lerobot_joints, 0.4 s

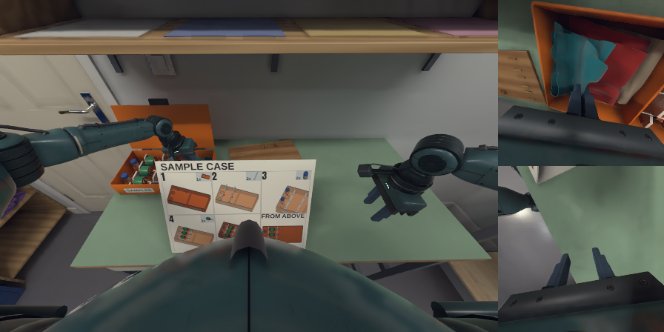R joints 83 84 -96 127 82 -80 -41, 329 -345 154, 0 0 -100, 100 -9 0, 42. L joints 80 40 -102 72 95 -54 -154, 582 232 77, 19 -22 -96, 8 97 -21, 3. Torso joints 470. Base. Head 0 48. Camera 108 0 576, 67 0 -74, 0 -100 0
{"right_j1.pos": 83.3, "right_j2.pos": 83.8, "right_j3.pos": -96.4, "right_j4.pos": 126.8, "right_j5.pos": 81.7, "right_j6.pos": -80.1, "right_j7.pos": -41.0, "right_grip.pos": 38, "left_j1.pos": 80.4, "left_j2.pos": 40.1, "left_j3.pos": -102.4, "left_j4.pos": 71.9, "left_j5.pos": 94.7, "left_j6.pos": -53.9, "left_j7.pos": -153.6, "left_grip.pos": 3, "t1.pos": 470.2, "forward.pos": 0.0, "left.pos": 0.0, "turn_left.pos": 0.0, "pan.pos": 0.0, "tilt.pos": 48.0}

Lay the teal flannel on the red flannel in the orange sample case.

{"right_j1.pos": 83.3, "right_j2.pos": 83.8, "right_j3.pos": -96.4, "right_j4.pos": 126.7, "right_j5.pos": 81.7, "right_j6.pos": -80.1, "right_j7.pos": -41.0, "right_grip.pos": 38, "left_j1.pos": 78.7, "left_j2.pos": 39.9, "left_j3.pos": -102.4, "left_j4.pos": 68.6, "left_j5.pos": 94.8, "left_j6.pos": -54.3, "left_j7.pos": -156.5, "left_grip.pos": 0, "t1.pos": 470.2, "forward.pos": 0.0, "left.pos": -0.2, "turn_left.pos": 0.0, "pan.pos": 0.1, "tilt.pos": 48.0}
